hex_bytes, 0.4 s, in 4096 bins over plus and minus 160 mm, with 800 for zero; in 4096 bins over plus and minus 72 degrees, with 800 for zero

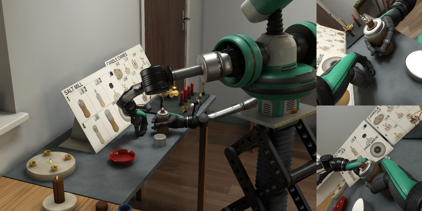R -16 834 1894, -81 10 -58, -59 -5 81, 0, tips 15 36 121, 22 59 124, 5 40 115, -12 51 120, -28 88 109. L -87 884 1908, 1 100 0, -41 1 -91, 28, tips 14 -26 124, 24 -69 125, 6 -68 125, -10 -43 57, -22 -41 51. Base. Camera 899, 0 37 93, 100 0 0

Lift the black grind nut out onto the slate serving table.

800800800800800800FFF8008008008008008008008008008008008008008008008117F971B8008008007FA80982F8008007EF7F68007E68008018008277F980B83F800800800
